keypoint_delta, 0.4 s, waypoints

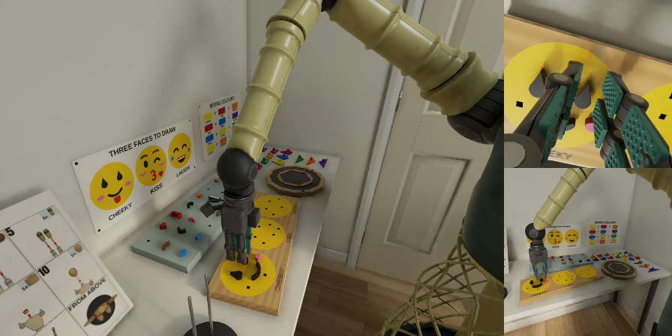R -32 452 461, -1 100 -1, 29 1 96, 23. Base. Camera 510, 0 43 90, 100 0 0

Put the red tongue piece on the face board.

R471483555479500508520500498 B500500500
